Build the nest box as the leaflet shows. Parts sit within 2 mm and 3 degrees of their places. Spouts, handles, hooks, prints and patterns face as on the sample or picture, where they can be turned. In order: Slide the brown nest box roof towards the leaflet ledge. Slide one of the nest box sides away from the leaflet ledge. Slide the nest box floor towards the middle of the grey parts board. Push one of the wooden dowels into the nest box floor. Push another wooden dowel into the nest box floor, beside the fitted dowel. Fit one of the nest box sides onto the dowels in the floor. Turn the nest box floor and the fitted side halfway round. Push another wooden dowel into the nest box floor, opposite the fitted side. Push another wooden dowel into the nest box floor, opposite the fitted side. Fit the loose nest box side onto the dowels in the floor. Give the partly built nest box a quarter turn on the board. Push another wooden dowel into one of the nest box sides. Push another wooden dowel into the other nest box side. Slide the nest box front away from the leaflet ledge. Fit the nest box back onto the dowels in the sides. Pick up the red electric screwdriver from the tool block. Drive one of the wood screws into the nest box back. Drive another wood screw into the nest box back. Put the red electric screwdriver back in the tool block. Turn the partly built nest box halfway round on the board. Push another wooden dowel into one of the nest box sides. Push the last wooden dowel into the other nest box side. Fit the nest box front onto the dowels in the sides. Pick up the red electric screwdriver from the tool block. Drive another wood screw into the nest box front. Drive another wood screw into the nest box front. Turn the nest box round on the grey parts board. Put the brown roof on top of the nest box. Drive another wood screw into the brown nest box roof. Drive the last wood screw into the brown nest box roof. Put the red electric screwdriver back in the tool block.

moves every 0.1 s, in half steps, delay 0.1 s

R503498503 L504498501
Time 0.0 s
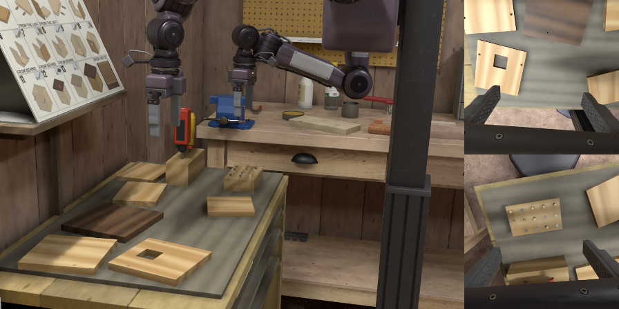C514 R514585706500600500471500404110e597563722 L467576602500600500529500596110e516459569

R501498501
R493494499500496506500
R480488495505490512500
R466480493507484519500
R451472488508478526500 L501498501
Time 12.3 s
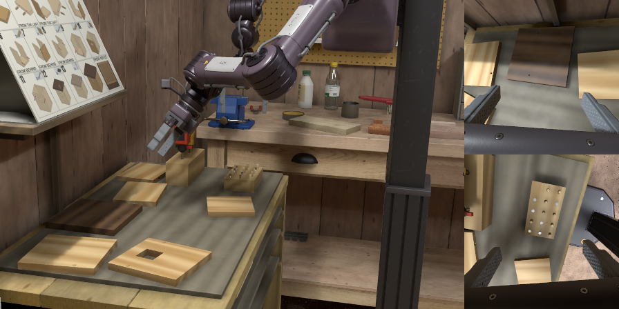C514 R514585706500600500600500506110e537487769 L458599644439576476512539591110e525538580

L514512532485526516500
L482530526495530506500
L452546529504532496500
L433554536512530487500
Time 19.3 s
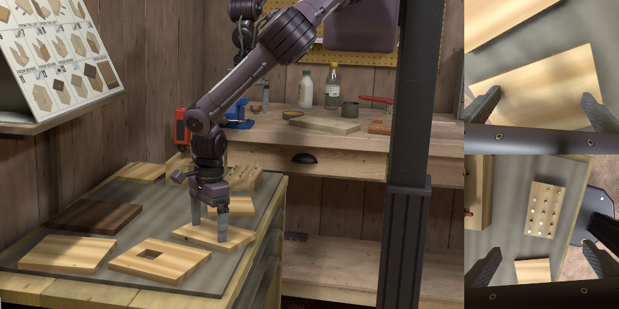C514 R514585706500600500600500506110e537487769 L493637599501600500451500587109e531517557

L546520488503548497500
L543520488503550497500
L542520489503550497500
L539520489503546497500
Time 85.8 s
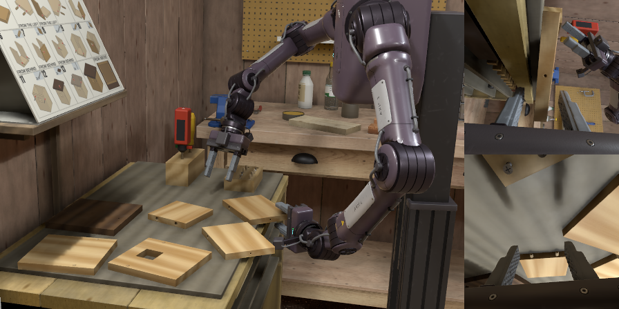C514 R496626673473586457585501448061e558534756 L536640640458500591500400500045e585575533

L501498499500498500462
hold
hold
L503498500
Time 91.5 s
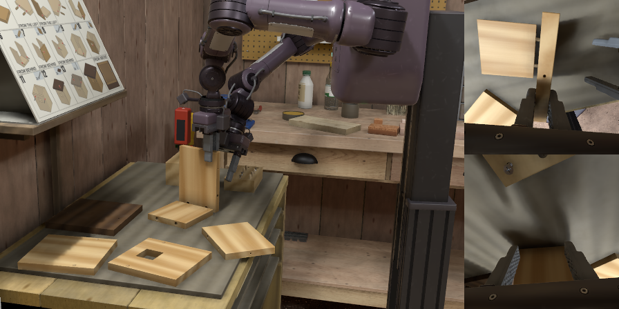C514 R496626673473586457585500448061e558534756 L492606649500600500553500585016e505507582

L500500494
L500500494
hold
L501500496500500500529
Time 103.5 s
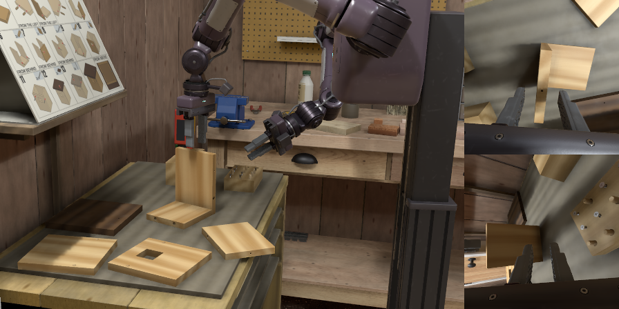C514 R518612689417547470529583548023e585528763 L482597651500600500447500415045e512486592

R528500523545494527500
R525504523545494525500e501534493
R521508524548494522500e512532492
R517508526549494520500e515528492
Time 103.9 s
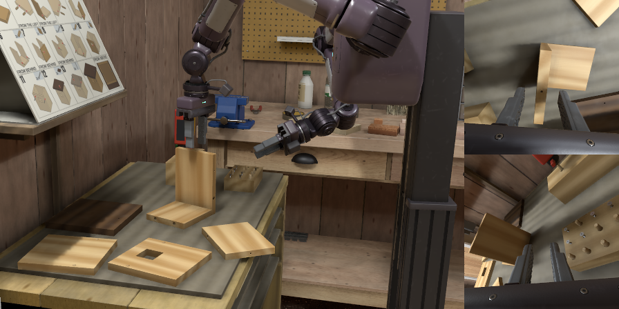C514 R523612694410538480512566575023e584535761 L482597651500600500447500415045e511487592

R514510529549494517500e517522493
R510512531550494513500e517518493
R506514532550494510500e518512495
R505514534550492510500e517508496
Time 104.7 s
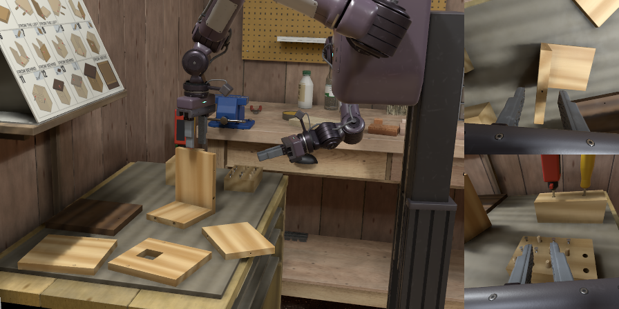C514 R525620708405531495495502600023e592543758 L482597651500600500447500415045e511487592

R499510501
hold
hold
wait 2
R503498497
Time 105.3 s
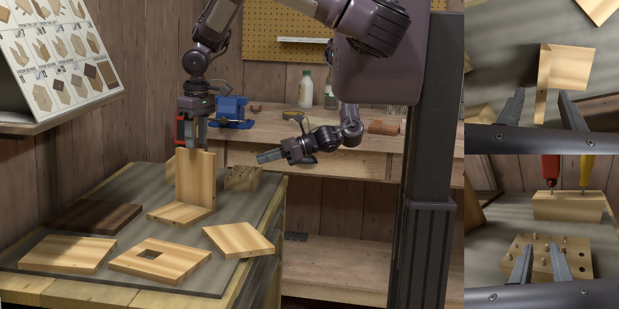C514 R525621709405531496496500600023e593544758 L482597651500600500447500415045e511487592

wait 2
L501504499
R503498497 L501510499
L501520499499502501500
L501528499e492528509
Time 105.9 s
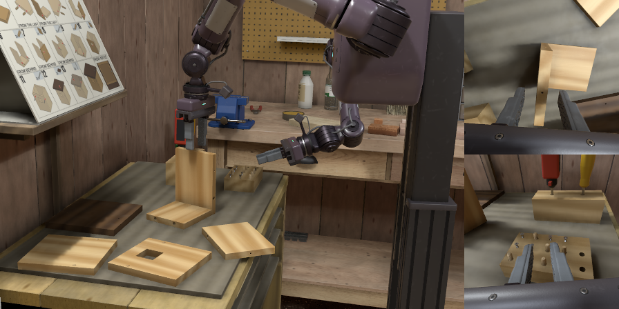C514 R525621709405531496496500600023e593544758 L482599651500600500447500415045e511488592

L500530497e487538502
L501528496
L501520496
L501512499500500500460
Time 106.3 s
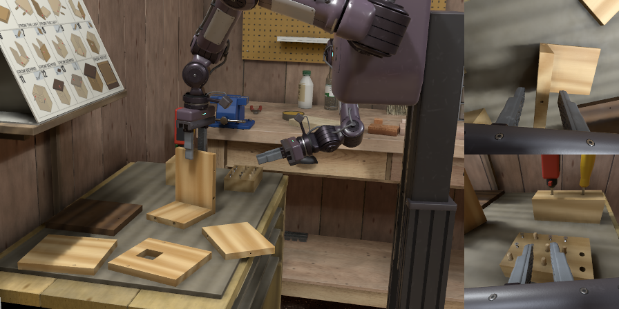C514 R525621709405531496496500600023e593544758 L482606651500600500447499415045e509494593

L503506500500500500460
L504502498500500500460
hold
L501498496500500500468
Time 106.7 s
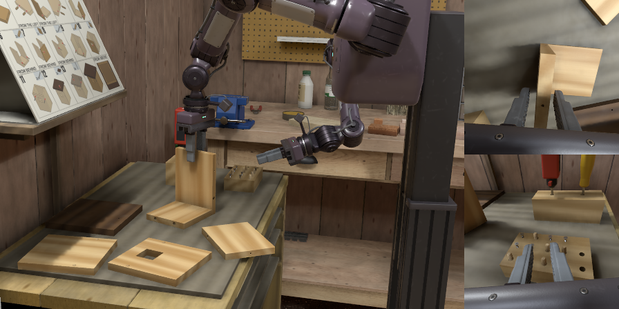C514 R525621709405531496496500600023e593544758 L482607651500600499447499415025e509495594

hold
L501498499500498500500
L497498500500490500500
L490498505500480500500
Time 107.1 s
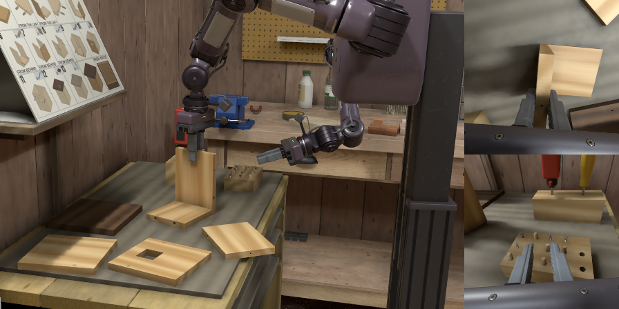C514 R525621709405531496496500600023e593544758 L481607651500600500449500414016e509495593

L482498511500466500500
L477498514499452501500
L472498513499442501500
L471498511500440500500
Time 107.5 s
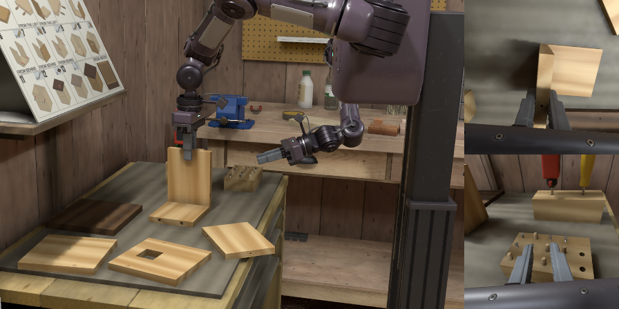C514 R525621709405531496496500600023e593544758 L477607654500600499476499403016e508499595

L471498506500440500500
L467498500500440503500
L469498496499440501500
L470498495499440501500
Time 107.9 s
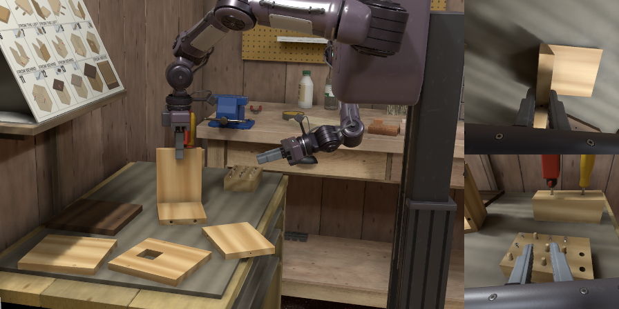C514 R525621709405531496496500600023e593544758 L469607655500600500522500402016e508505598

L471498490499440501500
L475498486500440500500
L476498481500438500500
L480498477499438501500
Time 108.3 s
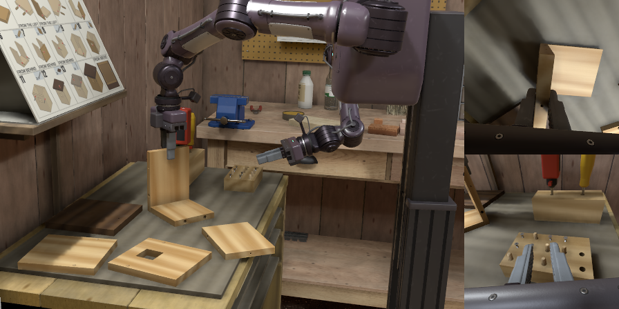C514 R525621709405531496496500600023e593544758 L463607654500600500563500423016e508510599

L483498474499440501500
L486496471499440501500
L489498471500440500500
L494498471500440500500
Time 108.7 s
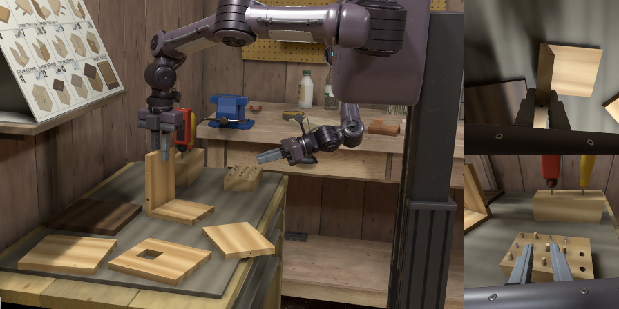C514 R525621709405531496496500600023e593544758 L458606648500600500592500460016e507514597

L498496469499440501500e493506481
L503496467500440500500e494492476
L507498468500438500500e496492475
L511496467500438500500e494496468
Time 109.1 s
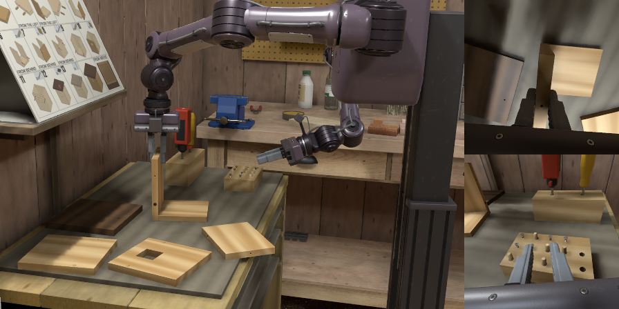C514 R525621709405531496496500600023e593544758 L458607642500600500600500505016e506514591

L515496468500440500500e494498465
L518496471500440500500e495498466
L524498473500438500500e498492469
L526498475500438500500e500492470
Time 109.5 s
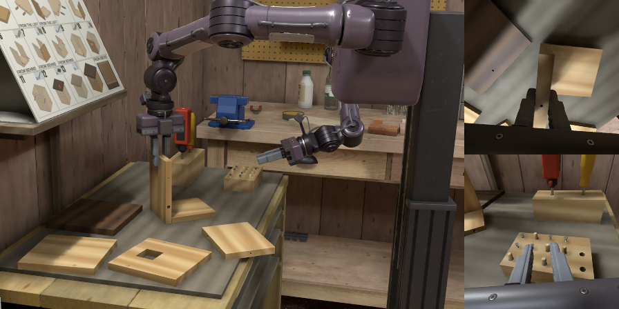C514 R525621709405531496496500600023e593544758 L461606636500600500587500550016e504513582

L529498477500442500500e501490474
L527498482500446500500e500492476
L522496488500458500500
L516498491500474500500e501500493
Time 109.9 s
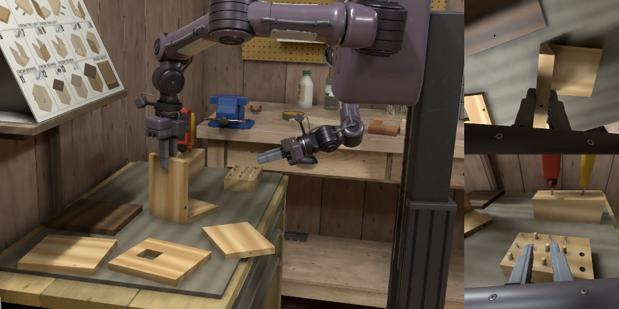C514 R525621709405531496496500600023e593544758 L466606632500600500556500583016e504511573

L510498495500488500500e500496497
Le500494506
hold
hold
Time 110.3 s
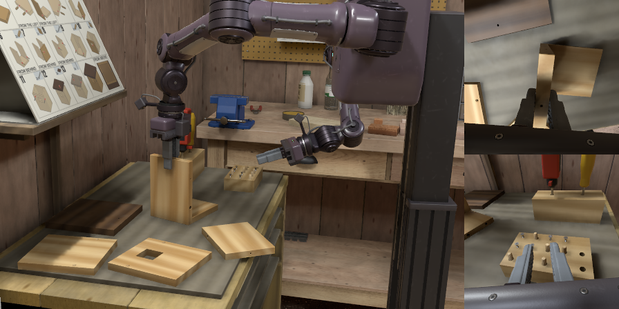C514 R525621709405531496496500600023e593544758 L467606631500600500552500586016e504510573

L503498497500500500529
hold
hold
hold
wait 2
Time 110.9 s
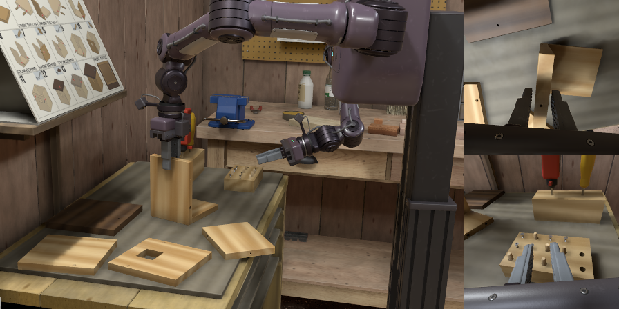C514 R525621709405531496496500600023e593544758 L467606631500600500552500586032e504510573

L503496497
L503488497
L501474499
L501458499e503468503
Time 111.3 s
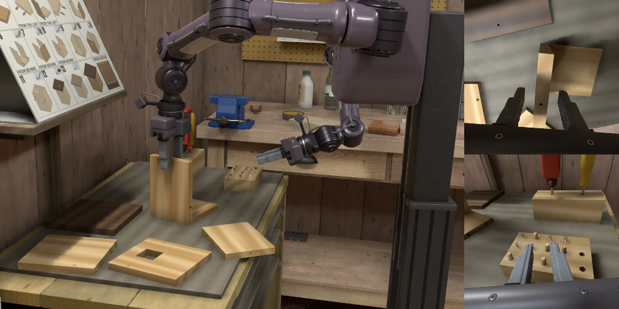C514 R525621709405531496496500600023e593544758 L467605631500600500552500586045e505510573

L503448497e504456504
L503454497
L503468497
L503484497
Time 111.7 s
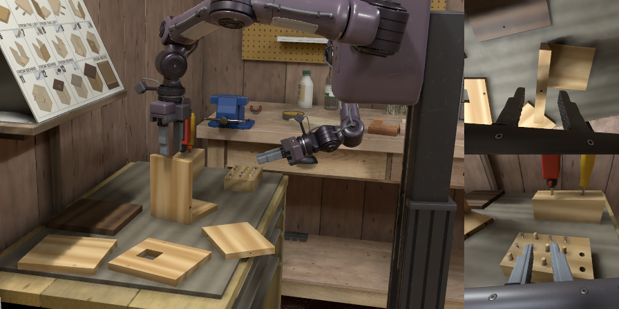C514 R525621709405531496496500600023e593544758 L467596631500600500552500586045e505502572

L503494497
hold
hold
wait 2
B499504497
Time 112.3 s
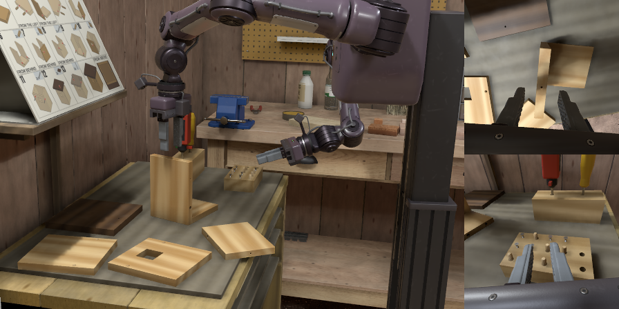C514 R525621709405531496496500600023e593544758 L468594631500600500552500586045e506501572

B497515489
B494531478
L504498490 B492544469
B491551464
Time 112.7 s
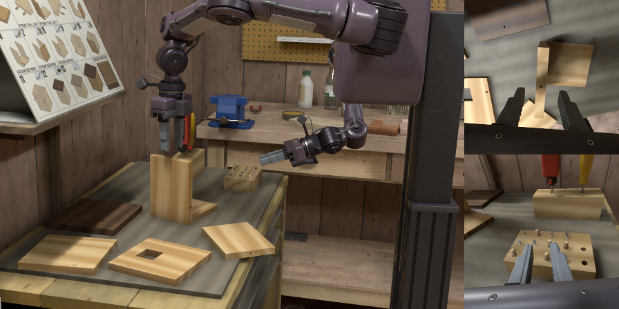C514 R528622706405531499499501600023e598544751 L468594631500600499555501584045e504501568

B491550465
B492544469
B495531477
B498515488
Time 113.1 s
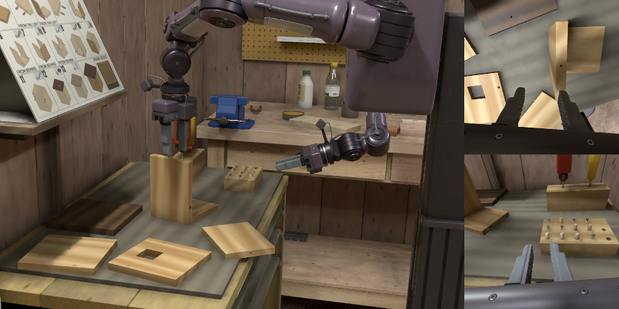C514 R539621688405531509509500600023e612544729 L471594619500600500563500578045e500501557

hold
hold
hold
hold
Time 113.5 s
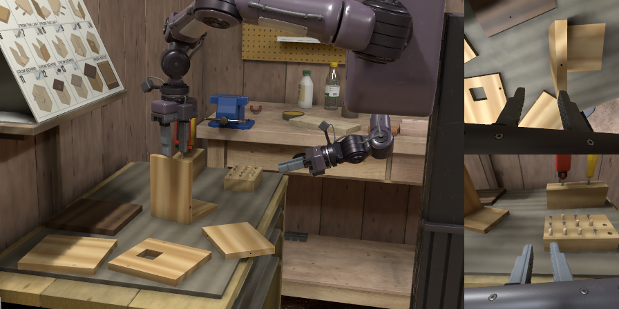C514 R540622688406531511512500599023e615544725 L471594621500600499565500576045e499501556

hold
hold
hold
hold
